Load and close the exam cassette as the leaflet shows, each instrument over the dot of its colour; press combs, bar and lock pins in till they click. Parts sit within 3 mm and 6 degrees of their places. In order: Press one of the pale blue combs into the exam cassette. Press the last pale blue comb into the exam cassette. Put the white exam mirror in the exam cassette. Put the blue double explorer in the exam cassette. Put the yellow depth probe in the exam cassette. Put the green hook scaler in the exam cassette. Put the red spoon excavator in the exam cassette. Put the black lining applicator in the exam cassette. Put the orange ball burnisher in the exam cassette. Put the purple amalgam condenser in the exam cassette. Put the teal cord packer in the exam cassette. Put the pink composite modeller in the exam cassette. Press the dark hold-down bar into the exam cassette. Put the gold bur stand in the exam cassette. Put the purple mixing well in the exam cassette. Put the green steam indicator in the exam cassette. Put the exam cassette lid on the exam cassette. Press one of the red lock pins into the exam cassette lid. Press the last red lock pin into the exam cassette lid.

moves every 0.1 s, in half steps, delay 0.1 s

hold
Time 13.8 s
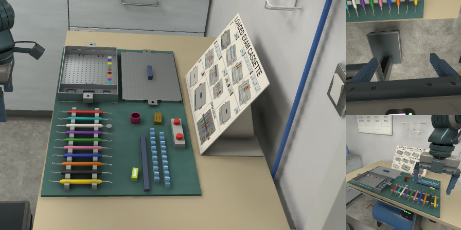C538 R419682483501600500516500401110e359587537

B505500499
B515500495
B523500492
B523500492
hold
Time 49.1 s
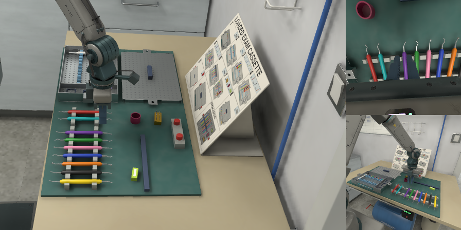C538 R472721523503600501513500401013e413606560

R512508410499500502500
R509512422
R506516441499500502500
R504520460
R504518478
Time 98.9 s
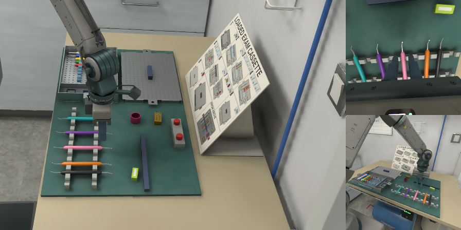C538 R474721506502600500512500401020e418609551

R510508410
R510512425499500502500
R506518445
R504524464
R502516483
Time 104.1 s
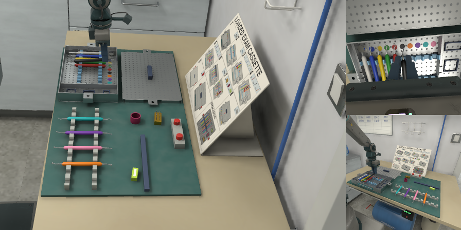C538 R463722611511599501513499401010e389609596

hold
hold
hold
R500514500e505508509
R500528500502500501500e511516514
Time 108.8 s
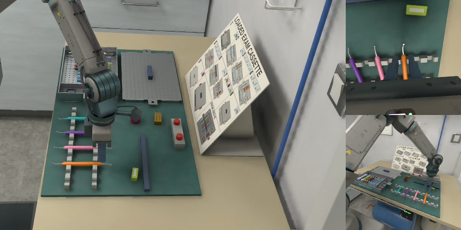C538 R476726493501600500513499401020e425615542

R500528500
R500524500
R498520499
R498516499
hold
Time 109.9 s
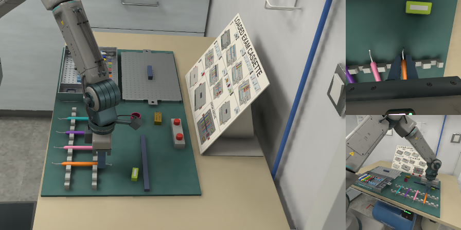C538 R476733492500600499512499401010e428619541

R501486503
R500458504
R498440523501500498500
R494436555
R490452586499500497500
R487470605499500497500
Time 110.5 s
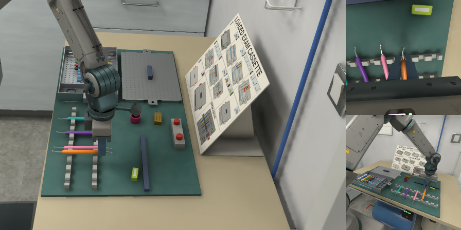C538 R475724496501600500512500401010e422612545

R485486613
R485494613501500498500e460478556
R487498614502500496500e462482555
R486498616
R487498614501500498500
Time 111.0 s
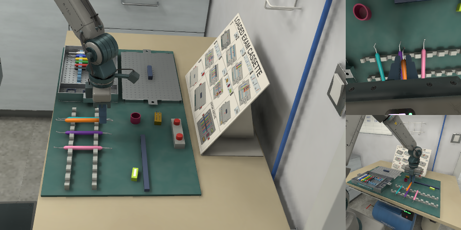C538 R472719526504600500512499401010e410605560

R485500613501500498500
R487500614502498496500
R485500615502498496500
R487500614500500496500e465500550
R485500613e467502551
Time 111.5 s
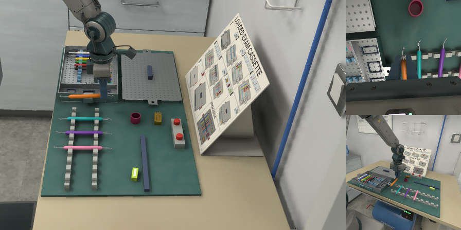C538 R469719556507600501513500401010e401602571

R485500615502500496500e469504550
R487500614e471506546
R487502609502500496500
R488504603
R489504592501500498500
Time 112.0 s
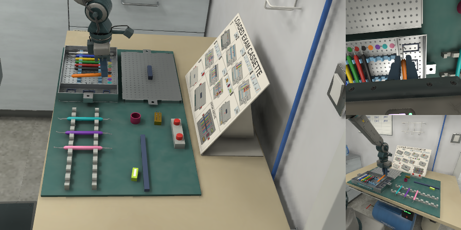C538 R466719583510600501512500401010e393604584

R492506581501500498500
R492512563501500498500
R493516548
R495514529
R500508513
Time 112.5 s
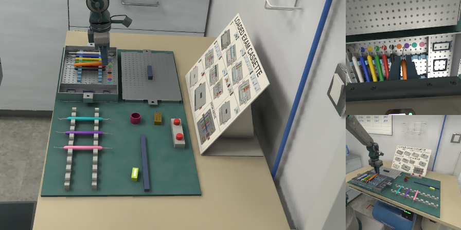C538 R463721605511599501512500401010e390607592

hold
hold
hold
R501514498
R501528498500498500500
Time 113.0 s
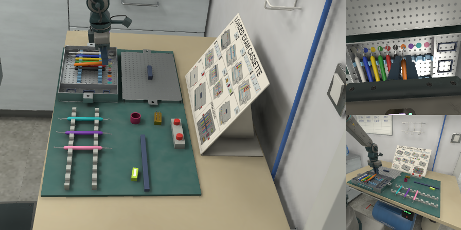C538 R463722606512599501512500401010e390608593

R501532498
R500526500
R498520499
R498514499
R501508498
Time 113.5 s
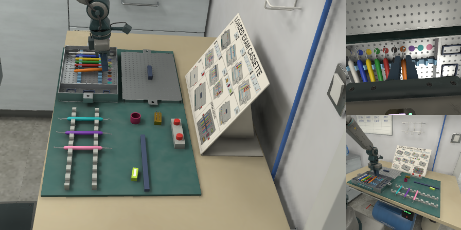C538 R463729606512599502513500401010e394611595

hold
R500500500
hold
R500500500500500500510
hold
hold
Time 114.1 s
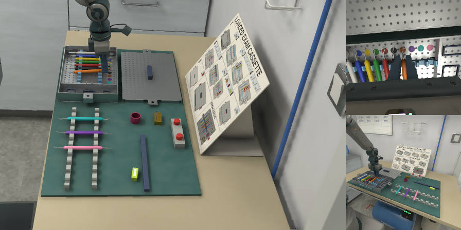C538 R464730606512599501513500401010e394611595

hold
R501494498
R502476492
R501456479e481478484
R505456444499500502500e490474471
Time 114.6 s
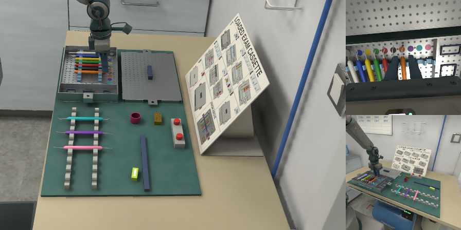C538 R464727605511599502513500401020e394610594

R509470413e507476457
R515486392500500504500e522482451
R515494387499500506500
R513498386
R513500386498500504500
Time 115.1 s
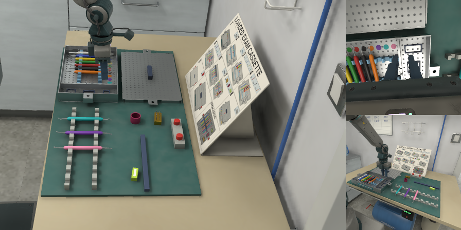C538 R466721581508600501513500401020e395605584

R512500384498500504500
R513498386499500506500
R513500386
R512500388498502504500e534508461
R512502392498502504500e534512466
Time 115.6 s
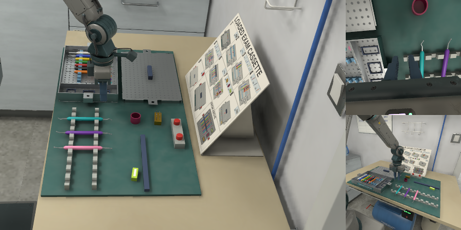C538 R469721551504600501513500401020e404604571

R512504401498500504500
R510510414498500504500
R509514427498500504500
R506518447
R503522466
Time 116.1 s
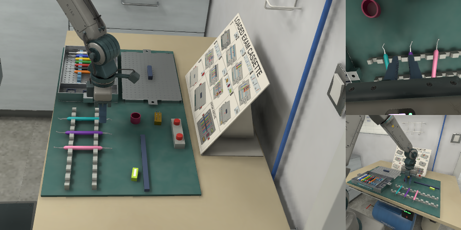C538 R471723529501600499512499401020e412607561

R502514483500500500500
hold
R500500500
hold
R500502500
R500512500
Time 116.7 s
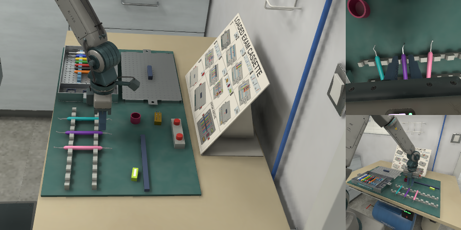C538 R472726525501600499513499401020e415609559

R500524500
R500528500
R500524500
R500518500
R500516500
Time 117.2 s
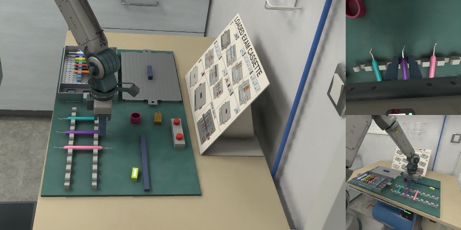C538 R472731525501600499513499401020e418611559

hold
hold
hold
R500500500500500500480
hold
hold
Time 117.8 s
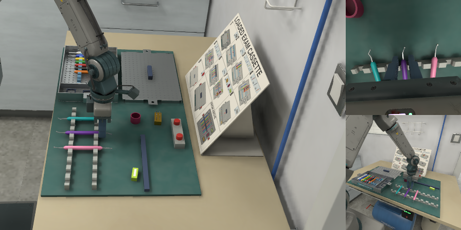C538 R472733525501600499513499401011e419612558

hold
R500496500
R501474503
R500448509
R496436536501500498500
R492442567502500496500e445466536
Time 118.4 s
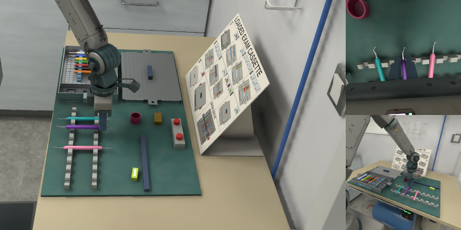C538 R472726527501600499512499401010e416609559

R489460592500500496500
R487476605500500496500
R487490609
R488496612502500496500
R487500614502500496500
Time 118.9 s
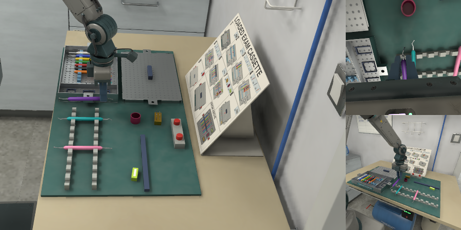C538 R469718549505600500512499401010e403603569

R486500611500500496500
R487500609501500494500e468502547
R487502609e470506548
R489502606502500496500e474508545
R489504597502500496500
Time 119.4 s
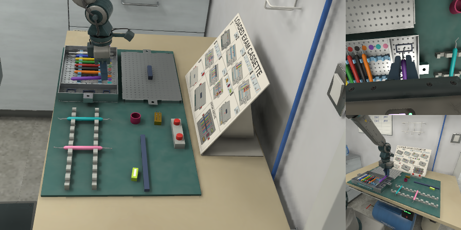C538 R466719581509600501512499401010e395603580

R490506584502500496500
R493508570502500496500
R494514553
R496516536
R498512519
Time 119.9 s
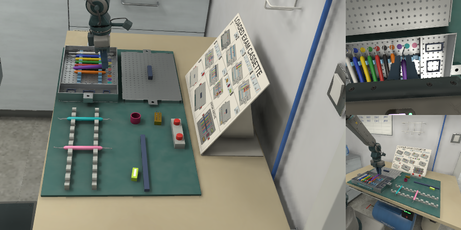C538 R464721599512599501512500401010e391606589

hold
hold
hold
hold
R500514500
R500528500
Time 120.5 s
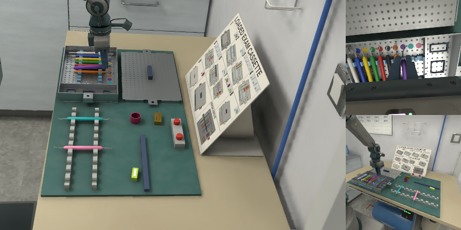C538 R464722601512599502512500401010e392607591

R501532498
R501526498
R498520499
R500514500
hold
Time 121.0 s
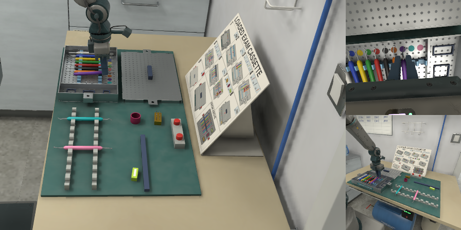C538 R464729601512599501512500401010e395610592

R500502500
hold
hold
R500500500500500500510
hold
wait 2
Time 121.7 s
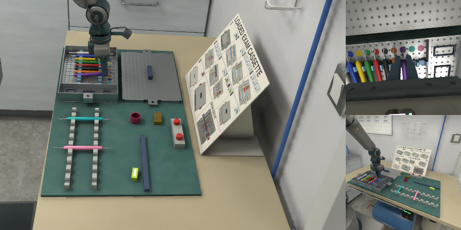C538 R464730601511599501512500401010e395610593

hold
hold
R500488496
R502464487
R504454460499500502500
R508462424498500504500e500478464
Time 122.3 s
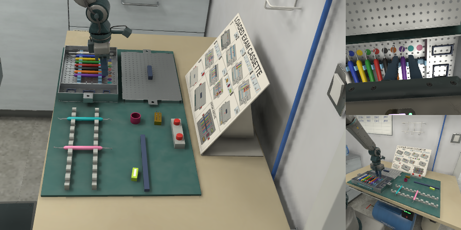C538 R464727600511599502512500401020e394608591

R512480397499500506500e515484456
R514490384499500506500e525488452
R513496382499500506500
R512498384499500506500
R512500388499500506500
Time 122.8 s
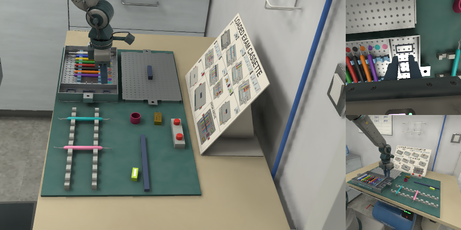C538 R467721575507600501512500401020e398604580

R512502392499500506500
R511508403497500505500
R510512416497500505500
R507516435e530514483
R505520453
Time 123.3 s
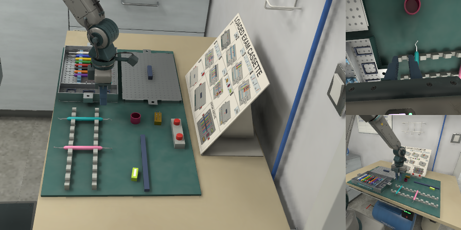C538 R469723549502600500512500401020e407605569

R501518474
R501512489
hold
hold
R500498500
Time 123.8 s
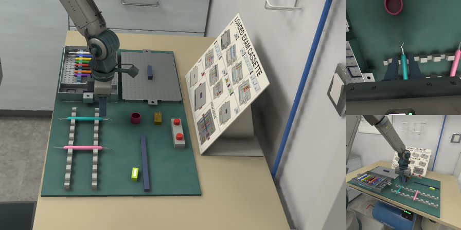C538 R470726542501600499512499401020e411607567

hold
hold
hold
R500498500
hold
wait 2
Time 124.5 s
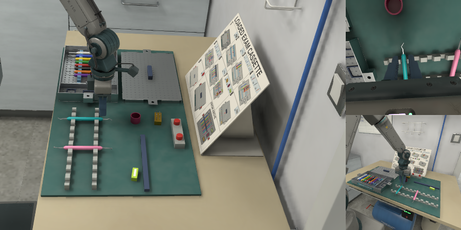C538 R470726542501600499512499401020e410607567

R500512500
R500524500
R500530500
R498526499
R498520499
R500514500
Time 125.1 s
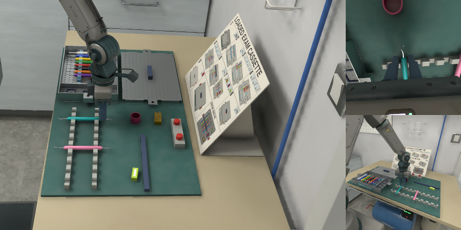C538 R470731542501600499512499401020e413609567

R500508500
hold
hold
R500500500
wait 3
R500502500
hold
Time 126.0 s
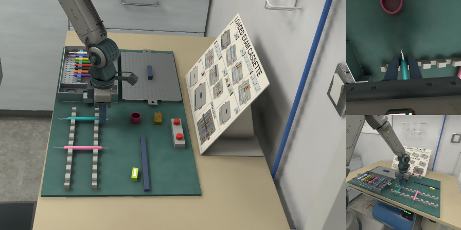C538 R470733542501600499512499401020e415610567

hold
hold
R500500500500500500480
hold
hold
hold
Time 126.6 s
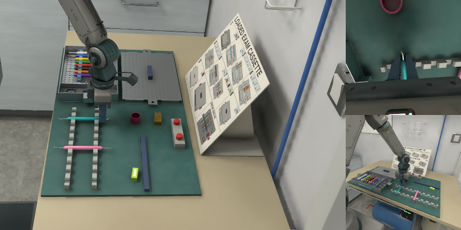C538 R470733542501600499512499401010e415610567

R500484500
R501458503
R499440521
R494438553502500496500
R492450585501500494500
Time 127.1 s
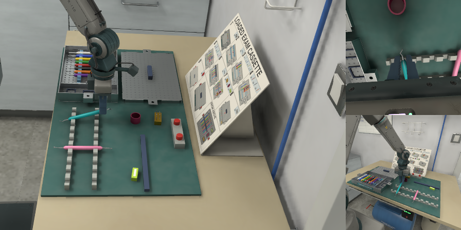C538 R470724545502600500512500401012e410607567

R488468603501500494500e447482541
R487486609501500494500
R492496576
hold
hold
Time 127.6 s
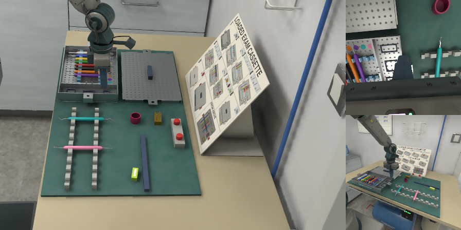C538 R467719567507600500512499401000e398603576

R501500498
hold
R498498495500500500520
R492496476
R484492455499500502500
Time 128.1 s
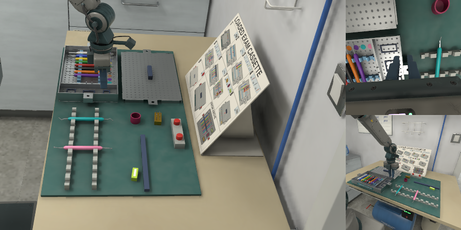C538 R467719567506600500512500401015e398602576

R477492433500500504500
R471498422499500506500
R469504421
R473512427498500504500
R478522440498500504500
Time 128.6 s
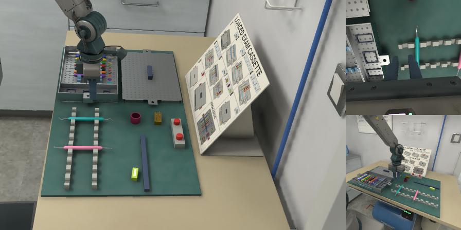C538 R460718549503600500512500401020e397599568

R484532455500500504500
R491534473
R494532488
R497518496
hold
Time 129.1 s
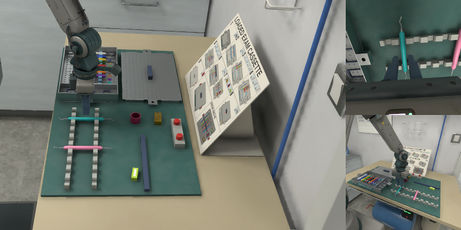C538 R458725540501600500512500401020e403601564

hold
R500512500
R500524500
R500528500
R500524500
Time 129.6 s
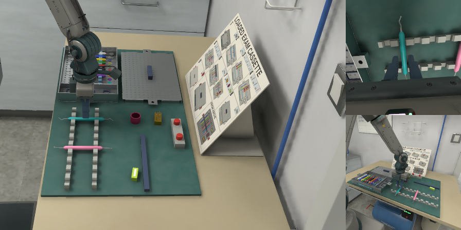C538 R457728540501600500512500401020e405603564

R500520500e515512510
R500516500e512510508
hold
R500502500
hold
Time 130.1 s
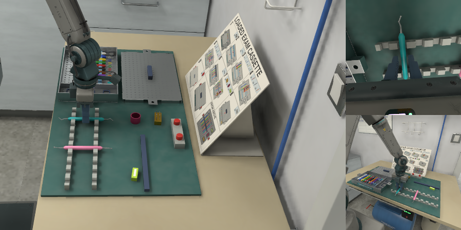C538 R457733540501600500512500401020e409605565

hold
R500500500500500500480
hold
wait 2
R500498500
R500482500
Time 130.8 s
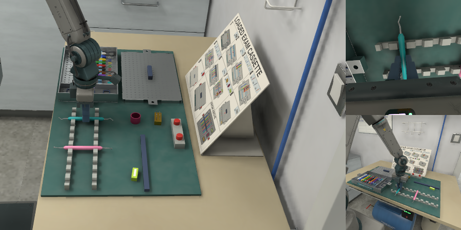C538 R457733540501600500512500401010e409605565

R501464498497500501500
R500458491485500499500
R502464483475500497500
R502474472467500495500
R502482463464500496500
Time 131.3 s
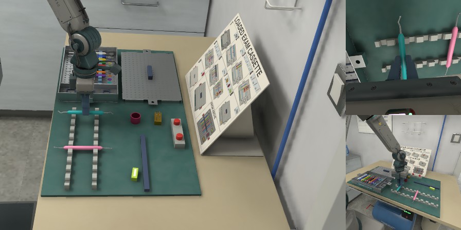C538 R458725538502599488512488401010e403603569

R502490459462500495500
R503496457462500495500
R503498457462500495500
R504502460462500495500
R502510468464500496500
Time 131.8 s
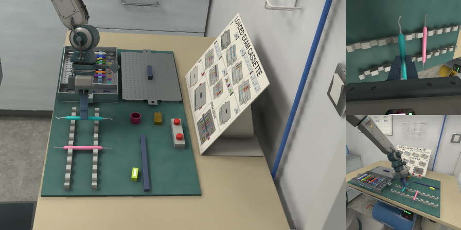C538 R458723529506592460511460409010e401609586

R501518480469500496500
R500514491479500497500
hold
hold
hold
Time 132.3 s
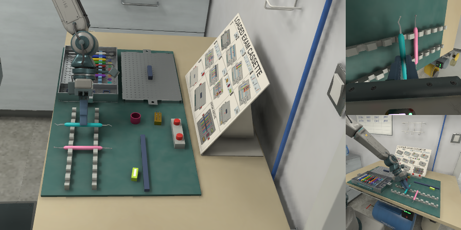C538 R458725524508580441510441420010e402622602

R502512501
R502524501
R500530500
R500526500502500501500
R500520500
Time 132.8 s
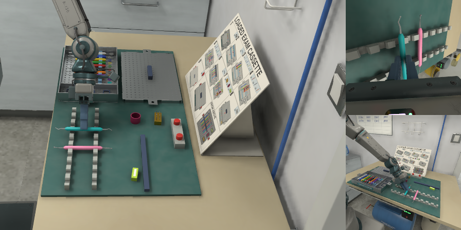C538 R459729524508580441510441420010e404624602

R500516500
hold
hold
R500500500
hold
R500500500500500500510
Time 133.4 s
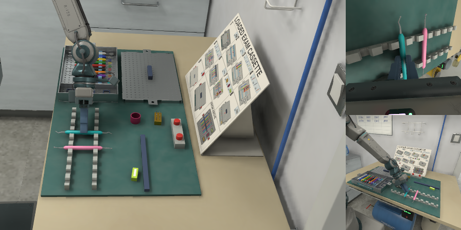C538 R459732524508581442510441420010e407626602

R500500500500500500506
hold
hold
R499498502
R499492506
R499486511503500499500
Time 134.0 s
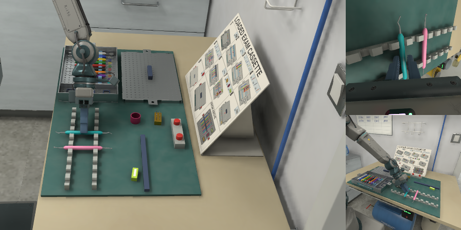C538 R459732524508581442510441420016e406626602

R499486506514500502500
R500488500527500504500
R501490494533500505500
R500490496534500503500
R501490498536500504500
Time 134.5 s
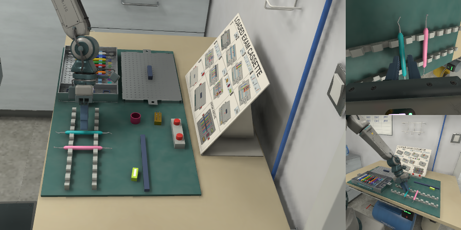C538 R459730525506589455511454412016e406615589

R501490498536500504500e504456400
R502490496536500504500
R501490498535500506500
R502488496535500506500
R500490496531500504500
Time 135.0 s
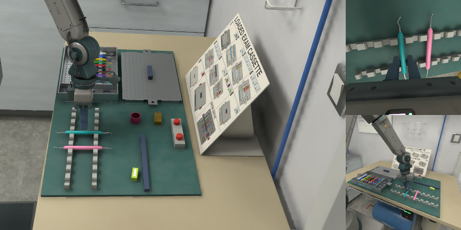C538 R459727524503599484512484402016e407604564

R501492498521500501500
hold
hold
hold
R519502502500500500504
